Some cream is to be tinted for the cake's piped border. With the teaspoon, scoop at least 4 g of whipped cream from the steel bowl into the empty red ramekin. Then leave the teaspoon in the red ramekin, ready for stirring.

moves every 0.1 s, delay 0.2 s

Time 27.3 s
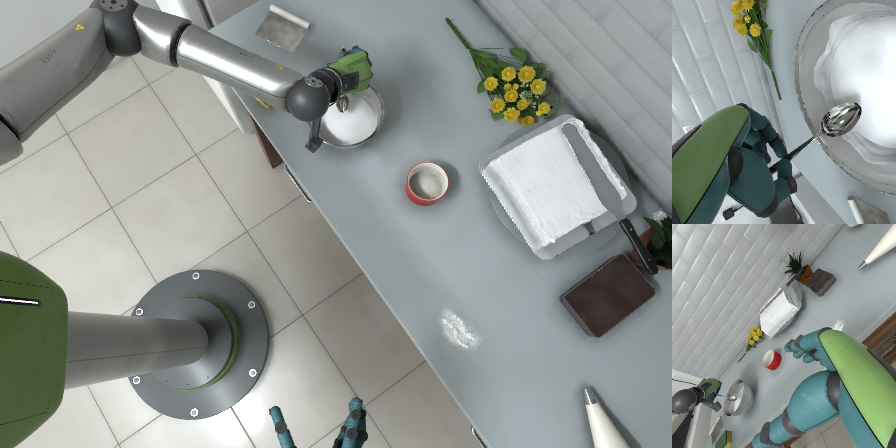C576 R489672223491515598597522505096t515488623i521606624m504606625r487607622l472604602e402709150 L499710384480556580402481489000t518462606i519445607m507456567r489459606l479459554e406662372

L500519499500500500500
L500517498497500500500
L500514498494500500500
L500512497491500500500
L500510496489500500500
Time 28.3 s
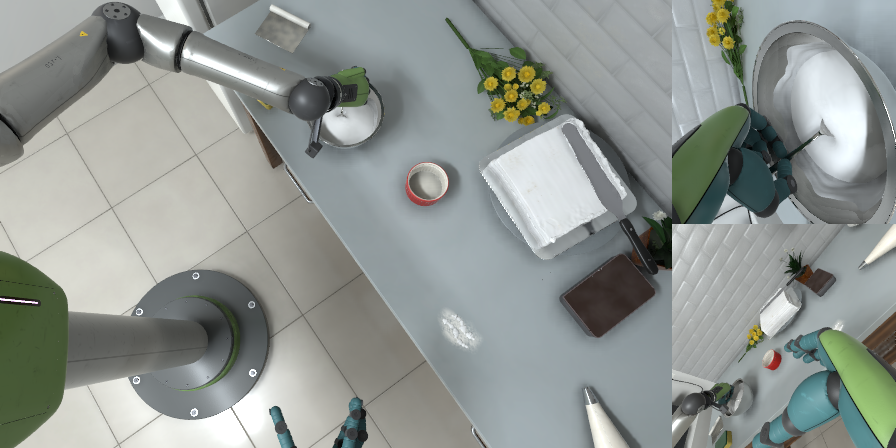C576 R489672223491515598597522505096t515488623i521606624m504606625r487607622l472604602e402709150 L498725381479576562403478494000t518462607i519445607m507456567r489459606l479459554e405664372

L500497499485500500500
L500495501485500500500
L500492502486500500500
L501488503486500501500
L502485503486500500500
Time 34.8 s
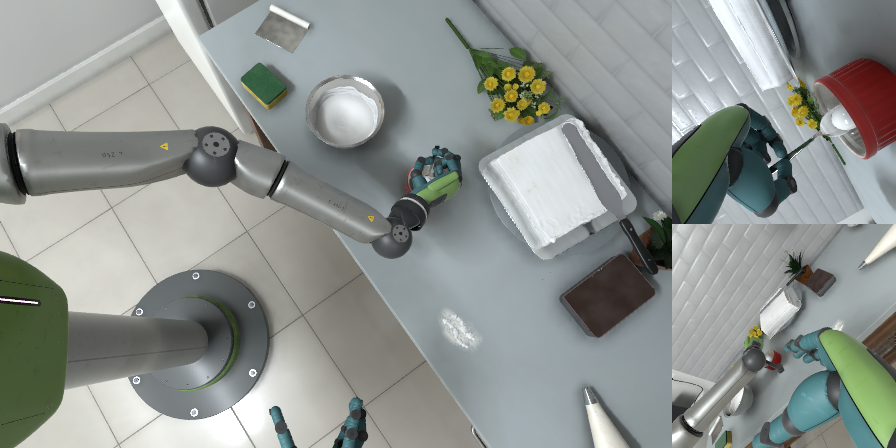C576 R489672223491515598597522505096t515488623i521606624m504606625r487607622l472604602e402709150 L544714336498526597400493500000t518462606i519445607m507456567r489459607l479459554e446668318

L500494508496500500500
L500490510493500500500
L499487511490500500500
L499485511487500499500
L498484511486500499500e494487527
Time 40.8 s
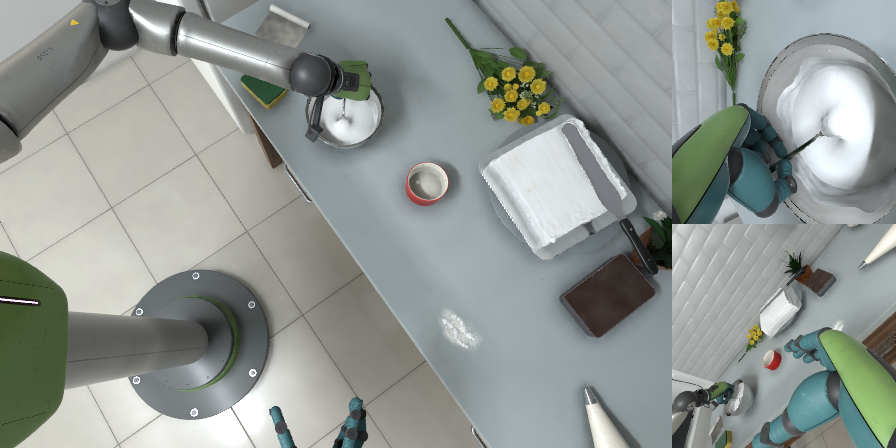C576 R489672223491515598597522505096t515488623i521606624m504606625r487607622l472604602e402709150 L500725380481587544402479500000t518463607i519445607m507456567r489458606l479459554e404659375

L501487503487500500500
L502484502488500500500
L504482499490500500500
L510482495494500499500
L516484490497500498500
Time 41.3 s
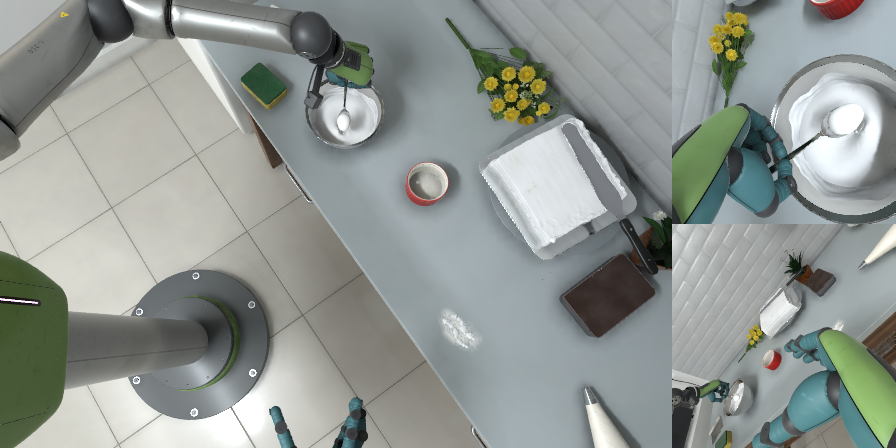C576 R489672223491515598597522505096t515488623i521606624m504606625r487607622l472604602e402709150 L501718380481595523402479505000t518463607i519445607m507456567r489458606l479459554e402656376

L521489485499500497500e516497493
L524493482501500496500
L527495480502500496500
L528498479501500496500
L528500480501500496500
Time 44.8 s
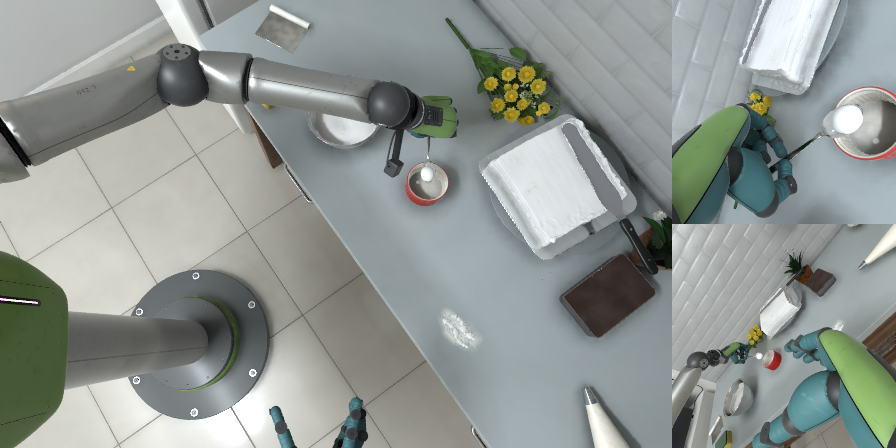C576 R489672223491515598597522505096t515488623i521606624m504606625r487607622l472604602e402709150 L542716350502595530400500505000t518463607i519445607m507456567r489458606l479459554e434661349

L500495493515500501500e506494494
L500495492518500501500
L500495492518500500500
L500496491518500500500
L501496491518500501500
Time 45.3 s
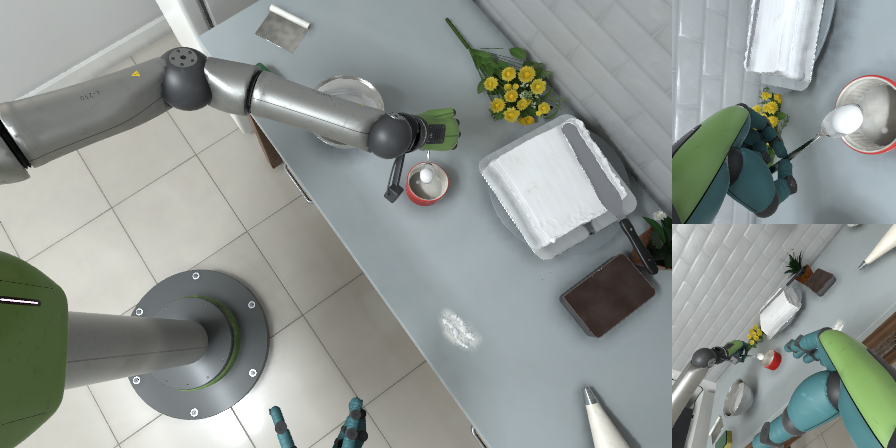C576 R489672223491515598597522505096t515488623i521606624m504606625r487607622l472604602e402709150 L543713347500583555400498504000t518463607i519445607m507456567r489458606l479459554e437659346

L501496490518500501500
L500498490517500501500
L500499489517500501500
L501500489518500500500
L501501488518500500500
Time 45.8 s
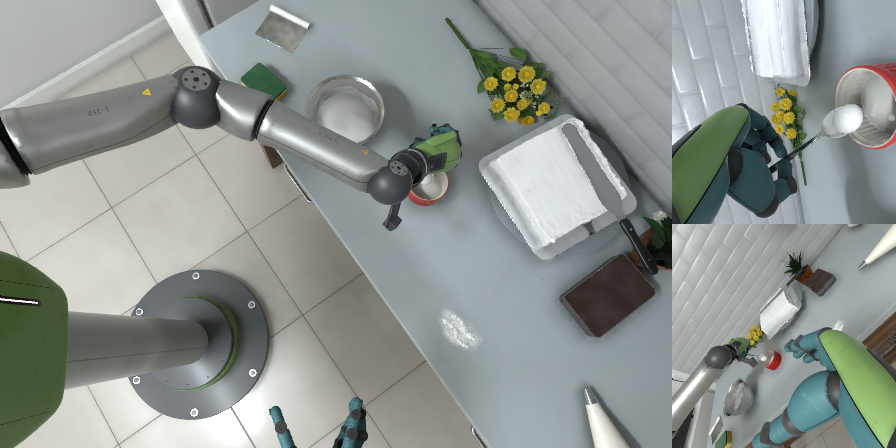C576 R489672223491515598597522505096t515488623i521606624m504606625r487607622l472604602e402709150 L543710343500561579400495503000t518463607i519445607m507456567r489458606l479459554e441660339

L500503488518500501500
L500505489516500501500
L500508492512500500500
L500509494509501500500
L500509497506500500500
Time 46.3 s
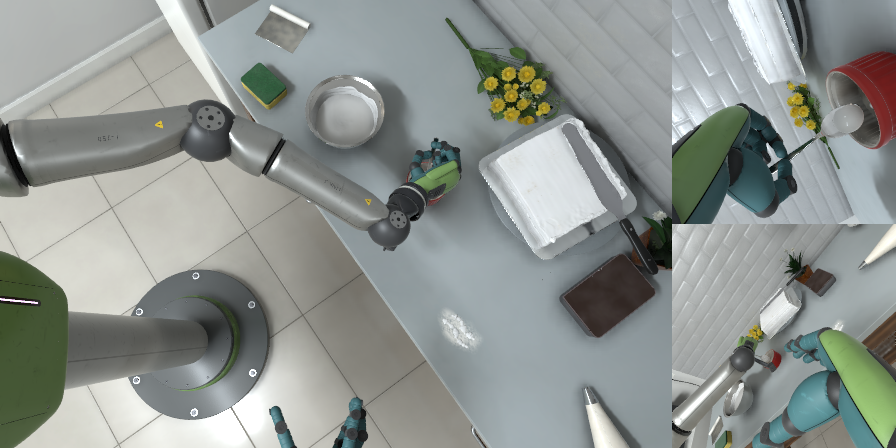C576 R489672223491515598597522505096t515488623i521606624m504606625r487607622l472604602e402709150 L543711337499533594400494502000t518463607i519445607m507456567r489458606l479459554e445663326

L500508498503500500500
L500505500
L500502502499500500500
L500498505497500500500
L500494508496500500500
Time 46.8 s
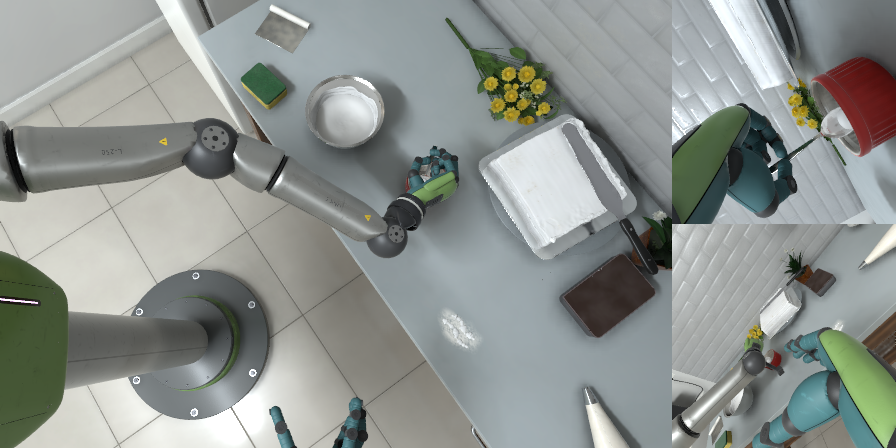C576 R489672223491515598597522505096t515488623i521606624m504606625r487607622l472604602e402709150 L543714337500526597400494501000t518463607i519445607m507456567r489458606l479459554e446666320

L500490510493500500500e498489519
L500487510490500500500e497486524
L499485511487500500500
L498484512485500500500
L495485512486499500500
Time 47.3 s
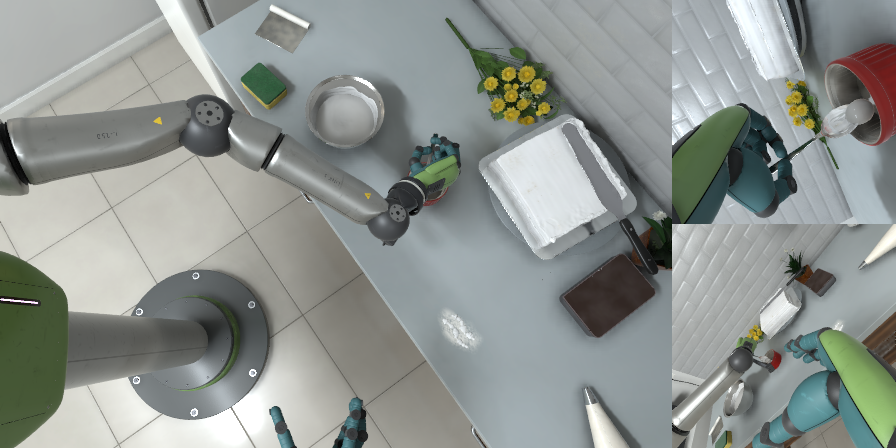C576 R489672223491515598597522505096t515488623i521606624m504606625r487607622l472604602e402709150 L543710341500538592400494502000t518463607i519445607m507456567r489458606l479459554e445662328

L491485513488499500500
L486484517491499501500
L480484521494498502500
L476487523496498502500
L473489524497498502500
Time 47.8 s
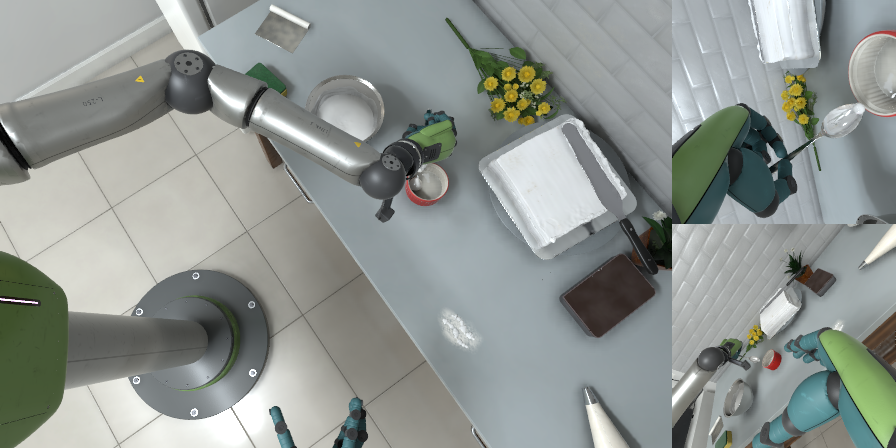C576 R489672223491515598597522505096t515488623i521606624m504606625r487607622l472604602e402709150 L536701350498558581400494502000t518463607i519445607m507456567r489458606l479459554e437656347

L472492525498497503500e479491527
L473494525499497503500
L473496526498497503500
L471498527498497503500
L471500526498497503500
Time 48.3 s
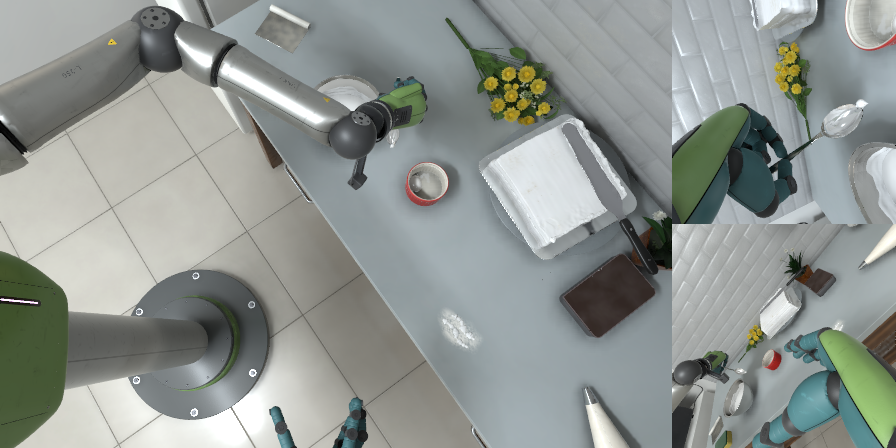C576 R489672223491515598597522505096t515488623i521606624m504606625r487607622l472604602e402709150 L521697364492561579401489498000t518463607i519445607m507456567r489458606l479459554e425652362

L472502526498498503500
L473505526498498502500
L473507525498497502500
L476509522498497503500
L479509519499498503500
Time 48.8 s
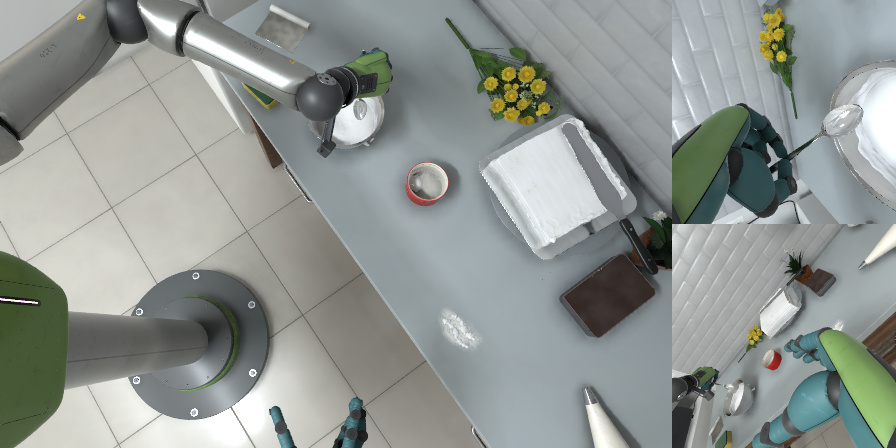C576 R489672223491515598597522505096t515488623i521606624m504606625r487607622l472604602e402709150 L505699378485563576401485494000t518463607i519445607m507456567r489458606l479459554e411651373

L484508515499499502500e486495508
L488506511499499501500
L494503505
hold
L501500500
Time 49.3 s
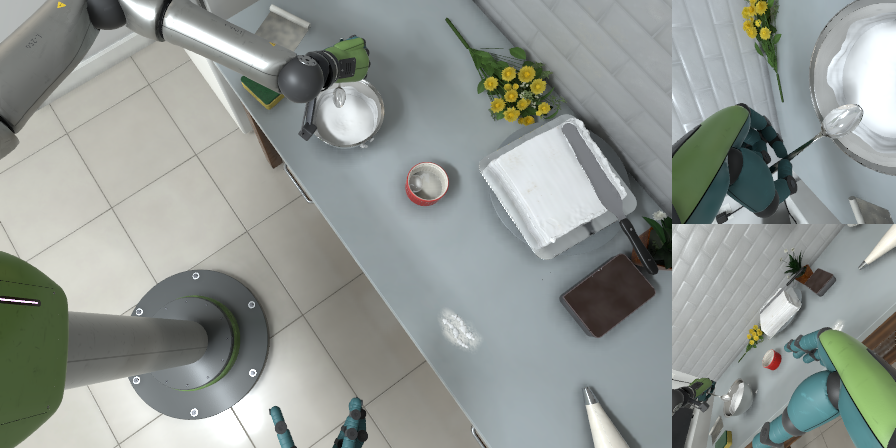C576 R489672223491515598597522505096t515488623i521606624m504606625r487607622l472604602e402709150 L497703385482564574402482492000t518463607i519445607m507456567r489458606l479459554e404649377

hold
hold
L500500500
hold
hold
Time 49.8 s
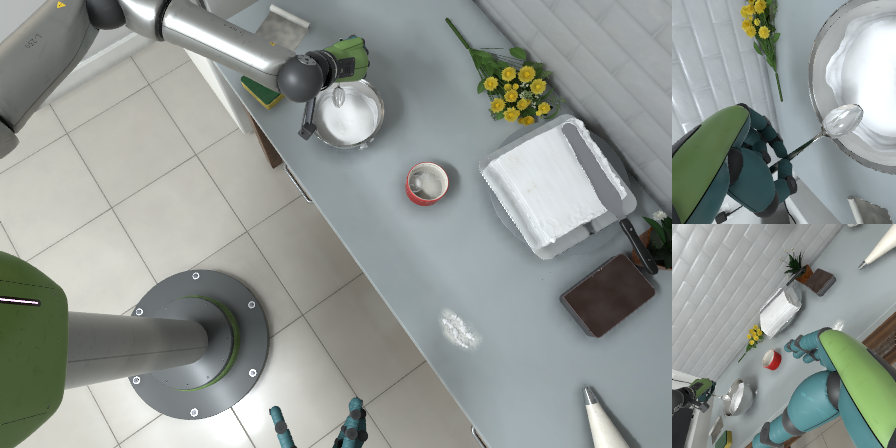C576 R489672223491515598597522505096t515488623i521606624m504606625r487607622l472604602e402709150 L497703385482564574402482492000t518463607i519445607m507456567r489458606l479459554e404649377

hold
hold
hold
hold
hold
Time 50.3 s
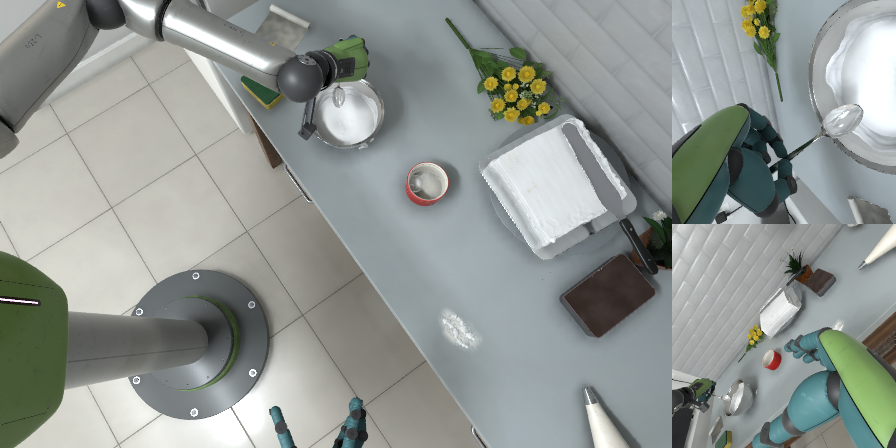C576 R489672223491515598597522505096t515488623i521606624m504606625r487607622l472604602e402709150 L497703385482564574402482492000t518463607i519445607m507456567r489458606l479459554e404649377

hold
hold
hold
hold
hold
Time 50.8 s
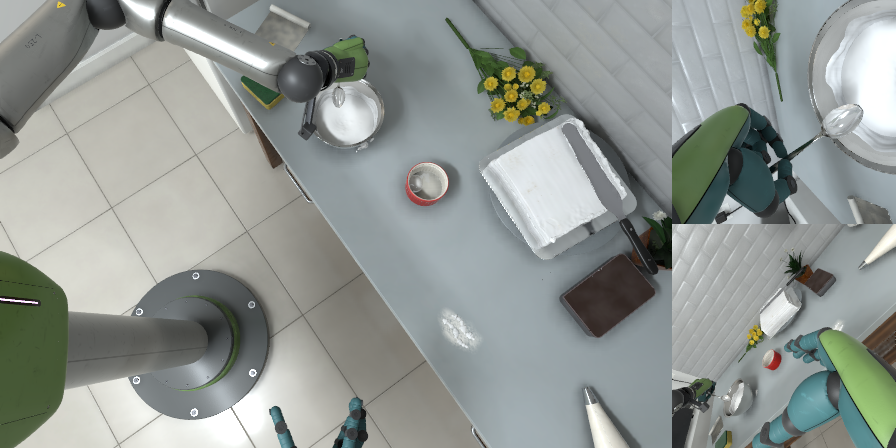C576 R489672223491515598597522505096t515488623i521606624m504606625r487607622l472604602e402709150 L497703385482564574402482492000t518463607i519445607m507456567r489458606l479459554e404649377

hold
hold
hold
hold
hold
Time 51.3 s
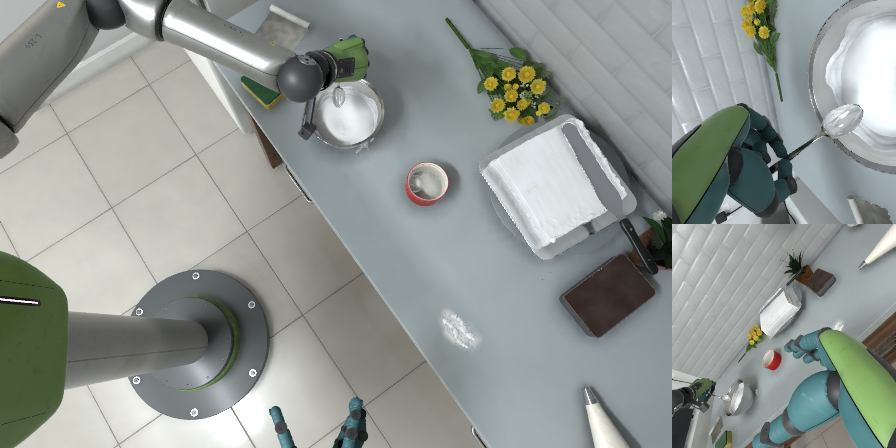C576 R489672223491515598597522505096t515488623i521606624m504606625r487607622l472604602e402709150 L497703385482564574402482492000t518463607i519445607m507456567r489458606l479459554e404649377

hold
hold
hold
hold
hold
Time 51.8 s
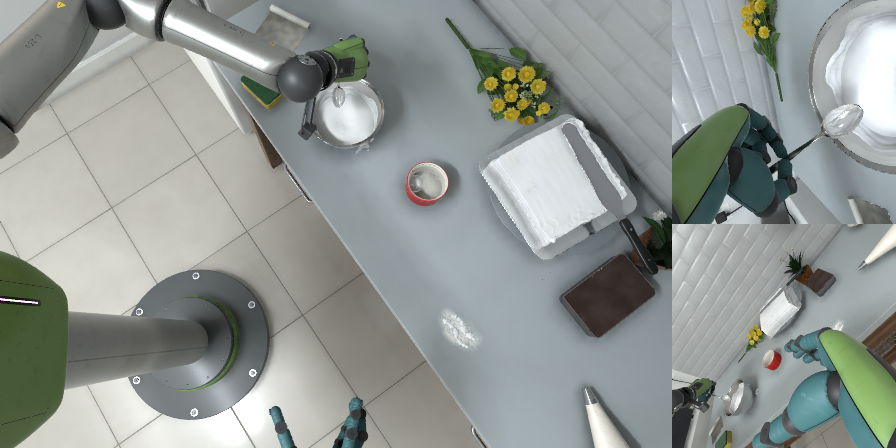C576 R489672223491515598597522505096t515488623i521606624m504606625r487607622l472604602e402709150 L497703385482564574402482492000t518463607i519445607m507456567r489458606l479459554e404649377

hold
hold
hold
hold
hold
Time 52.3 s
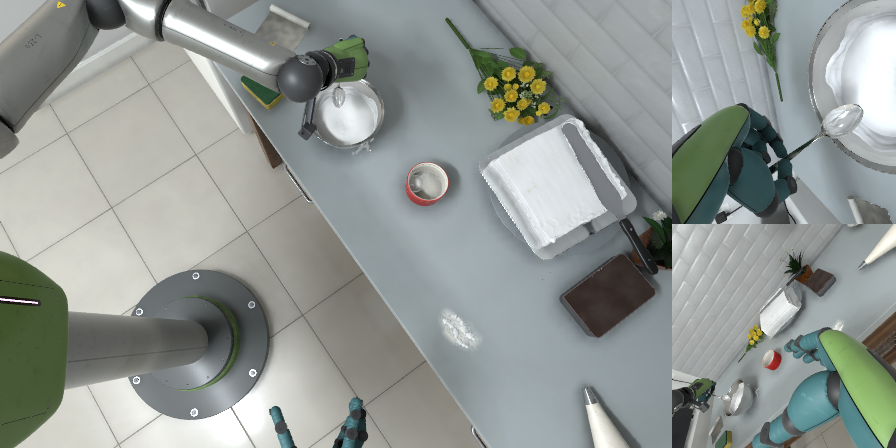C576 R489672223491515598597522505096t515488623i521606624m504606625r487607622l472604602e402709150 L497703385482564574402482492000t518463607i519445607m507456567r489458606l479459554e404649377

hold
hold
hold
hold
hold
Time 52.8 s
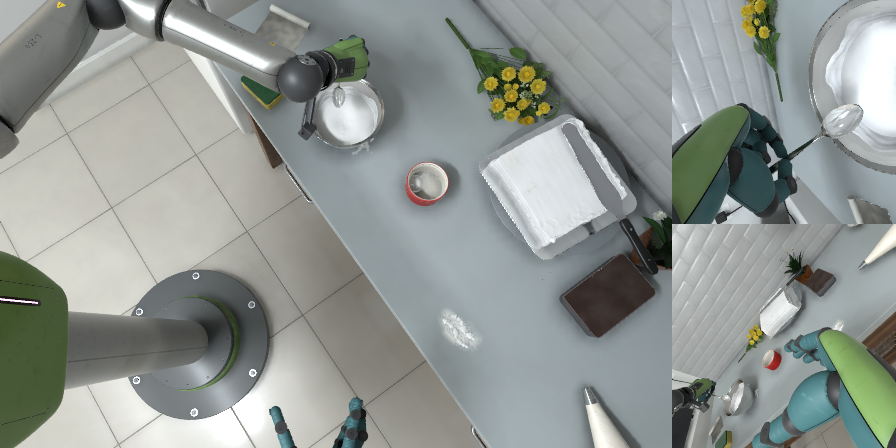C576 R489672223491515598597522505096t515488623i521606624m504606625r487607622l472604602e402709150 L497703385482564574402482492000t518463607i519445607m507456567r489458606l479459554e404649377

hold
hold
hold
hold
hold
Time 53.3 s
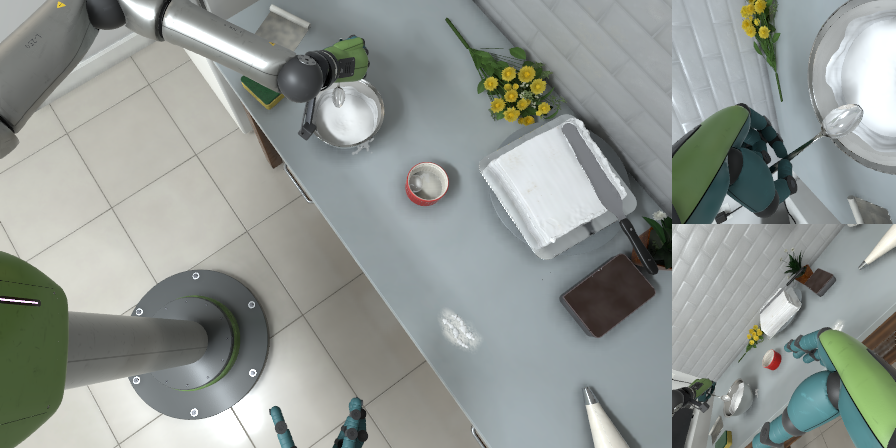C576 R489672223491515598597522505096t515488623i521606624m504606625r487607622l472604602e402709150 L497703385482564574402482492000t518463607i519445607m507456567r489458606l479459554e404649377

hold
hold
hold
hold
hold
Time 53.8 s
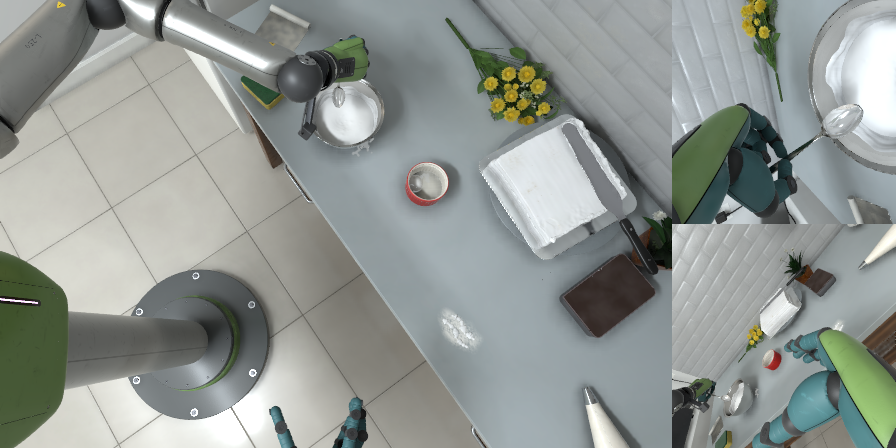C576 R489672223491515598597522505096t515488623i521606624m504606625r487607622l472604602e402709150 L497703385482564574402482492000t518463607i519445607m507456567r489458606l479459554e404649377

hold
hold
hold
hold
hold
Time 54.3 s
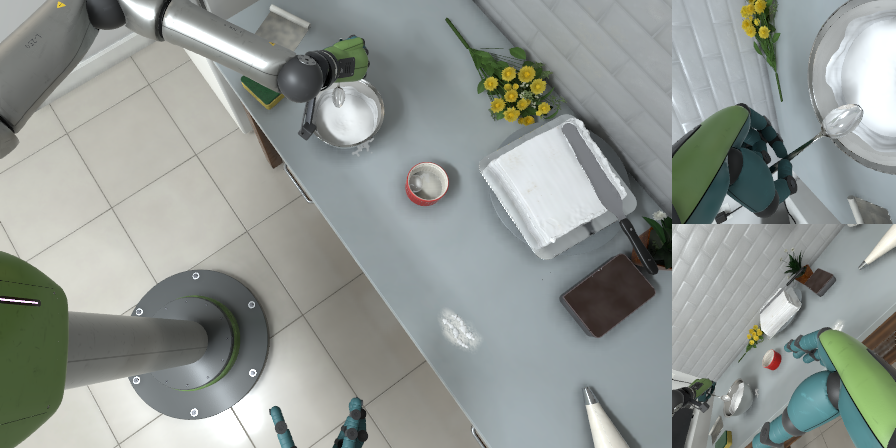C576 R489672223491515598597522505096t515488623i521606624m504606625r487607622l472604602e402709150 L497703385482564574402482492000t518463607i519445607m507456567r489458606l479459554e404649377

hold
hold
hold
hold
hold
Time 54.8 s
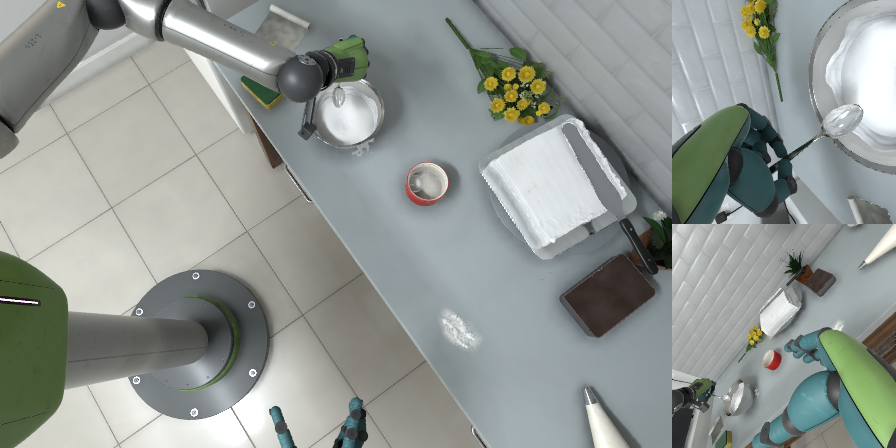C576 R489672223491515598597522505096t515488623i521606624m504606625r487607622l472604602e402709150 L497703385482564574402482492000t518463607i519445607m507456567r489458606l479459554e404649377

hold
hold
hold
hold
hold
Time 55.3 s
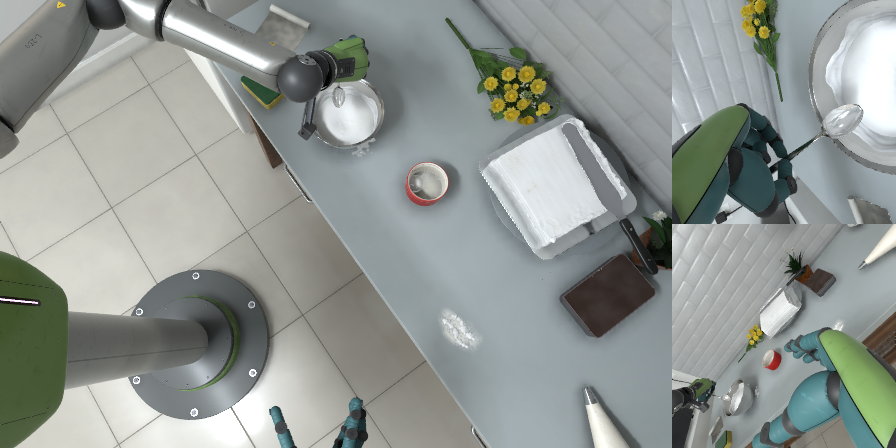C576 R489672223491515598597522505096t515488623i521606624m504606625r487607622l472604602e402709150 L497703385482564574402482492000t518463607i519445607m507456567r489458606l479459554e404649377

hold
L500504499502500500500
L500509499504500500500
L500514499505500500500
L500517499506500499500
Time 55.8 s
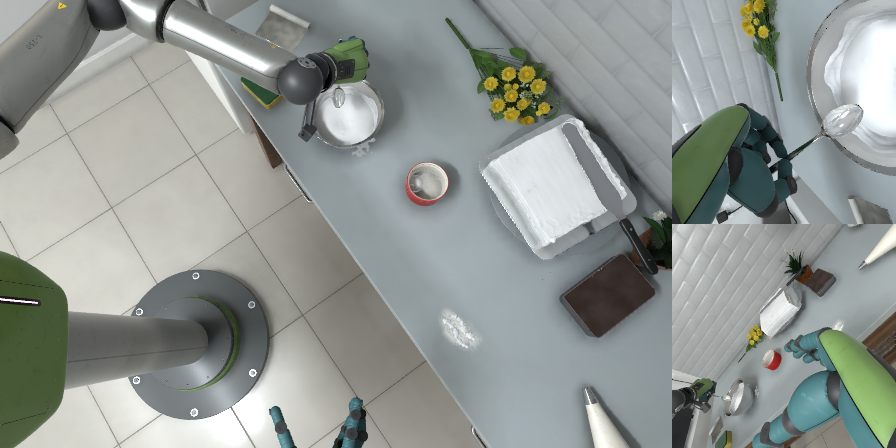C576 R489672223491515598597522505096t515488623i521606624m504606625r487607622l472604602e402709150 L497704385482563576402482491000t518463607i519445607m507456567r489458606l479459554e404650377

L500520498506500499500
L500521497505500499500
L500520498503500500500
L500519499500500500500
L500516498497500500500
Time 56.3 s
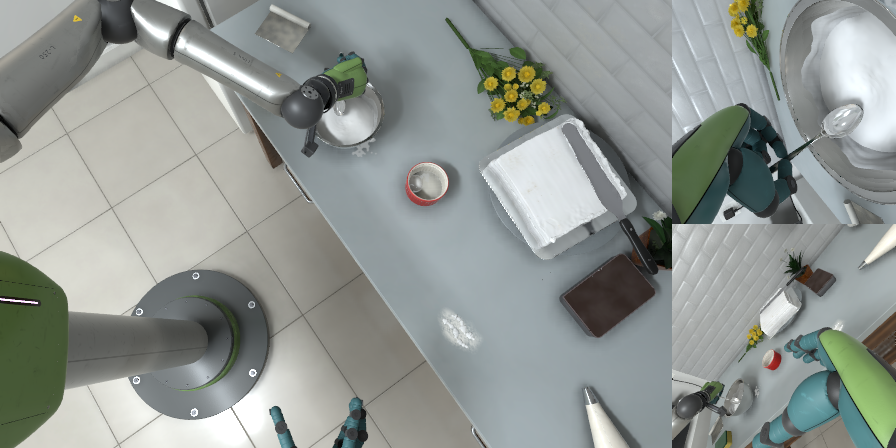C576 R489672223491515598597522505096t515488623i521606624m504606625r487607622l472604602e402709150 L497715384482555582402484489000t518463607i519445607m507456567r489458606l479459554e407656374

L500514498494500500500
L500512497491500500500
L499510496488500500500
L499508496486500500500
L500506496485500500500e495494504
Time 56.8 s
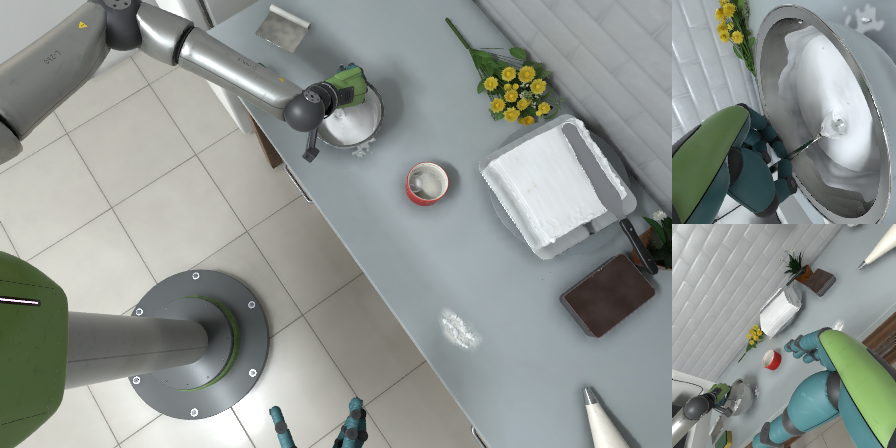C576 R489672223491515598597522505096t515488623i521606624m504606625r487607622l472604602e402709150 L497723382482565574402482492000t518463607i519445607m507456567r489458606l479459554e407658373

L500504497484500501500
L500501498484501501500
L500499499485500500500
L500497500485500500500
L500494500485500500500
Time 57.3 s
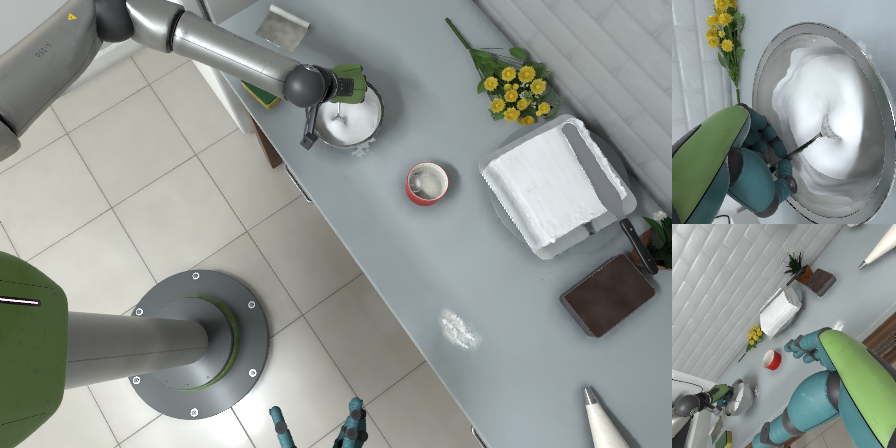C576 R489672223491515598597522505096t515488623i521606624m504606625r487607622l472604602e402709150 L497725380481583552402480497000t518463607i519445607m507456567r489458606l479459554e403655376

L500491502485500500500
L501488503486500500500
L502485502486500500500
L504482500489500500500
L507481497492500499500
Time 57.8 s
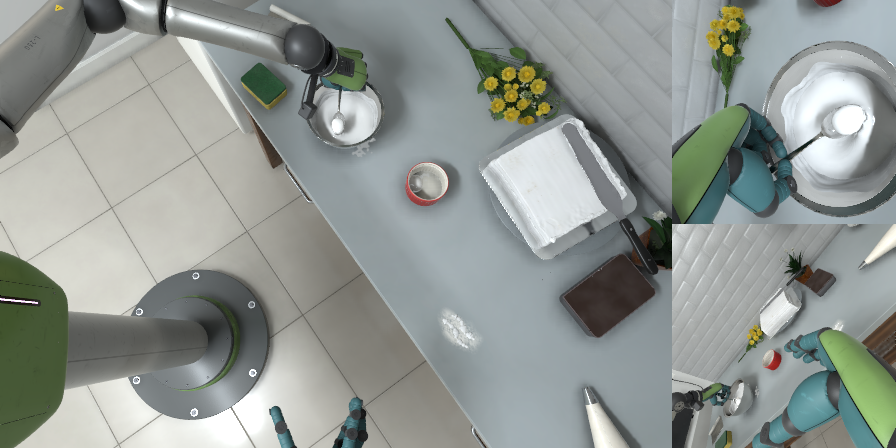C576 R489672223491515598597522505096t515488623i521606624m504606625r487607622l472604602e402709150 L498720380481594528402479503000t518463607i519445607m507456567r489458606l479459554e400652378

L514484492496500498500
L520488488498500498500
L526491484500500497500
L528494481501500496500e522500489
L529497480502500496500
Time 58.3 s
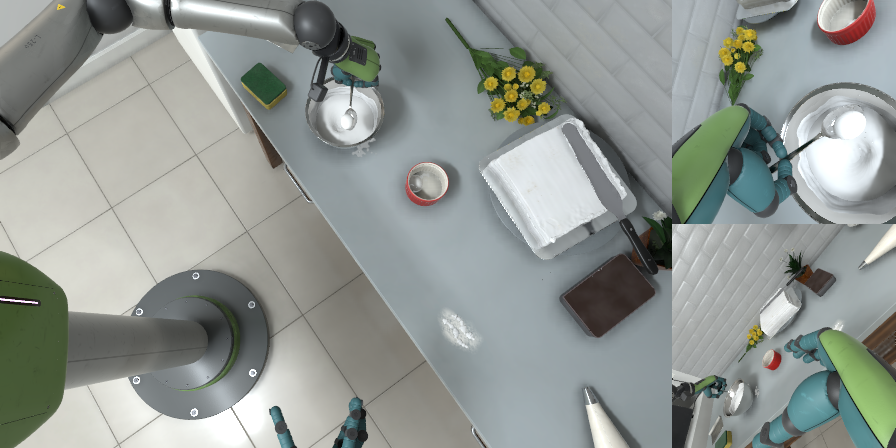C576 R489672223491515598597522505096t515488623i521606624m504606625r487607622l472604602e402709150 L506713375485597520402483505000t518463607i519445607m507456567r489458606l479459554e406652375

L530498480502500496500
L530500480502500496500
L529501481502500495500
L529502481502500495500
L529503480502500496500
